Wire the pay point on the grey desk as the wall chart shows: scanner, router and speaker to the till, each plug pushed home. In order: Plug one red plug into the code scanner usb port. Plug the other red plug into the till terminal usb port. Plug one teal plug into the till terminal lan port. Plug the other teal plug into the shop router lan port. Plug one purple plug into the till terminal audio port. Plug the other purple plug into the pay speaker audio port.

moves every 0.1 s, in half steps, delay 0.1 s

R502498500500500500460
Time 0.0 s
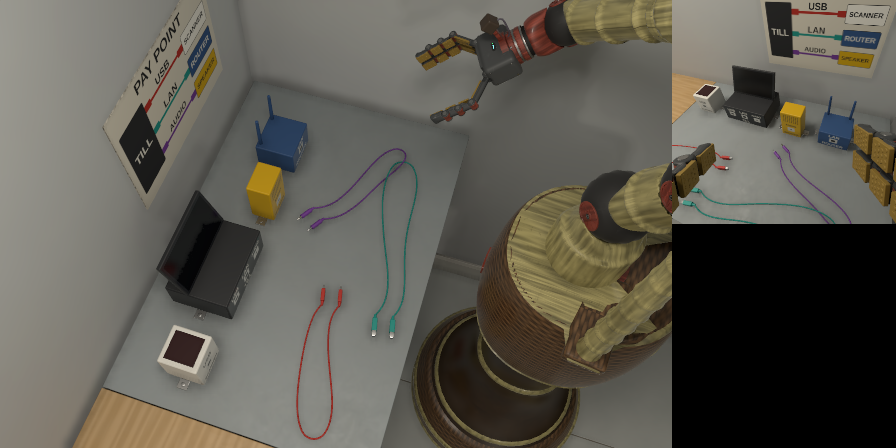C562 R543743454417555488489504599132e626637388

R493500489511502491460
R478504472528504478460
R469504458540504473500
R469504452540502473460
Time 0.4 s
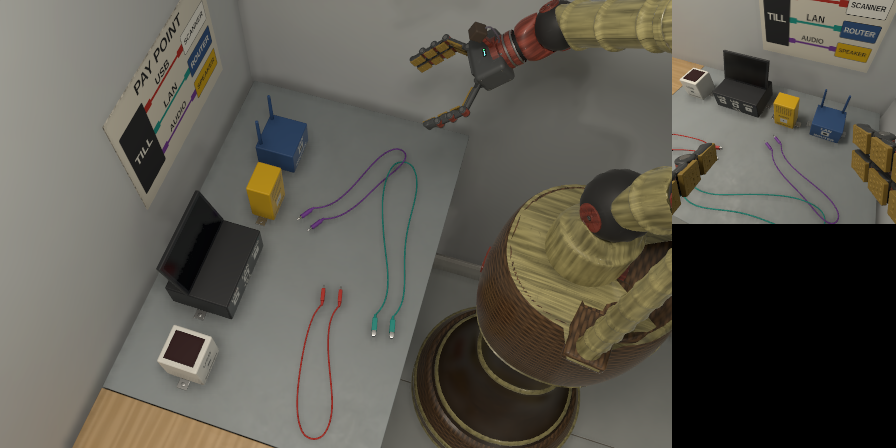C562 R539744451423564497490493599128e630637381

R471504456538498475460
R472502466532496478460
R476500472523494484460
R478502474519490487460e516494521
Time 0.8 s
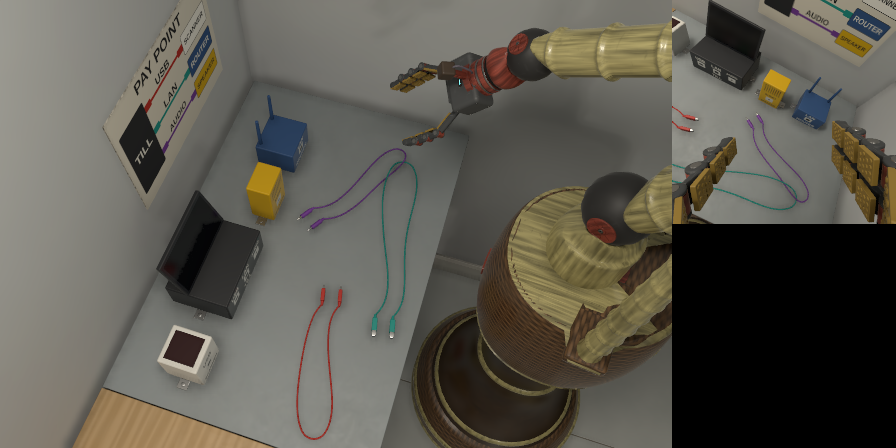C562 R533745442436575515486469594094e643637375

R478504470517490489460
R480502468515490489462
R477500464515488489500
R460504445519474491500
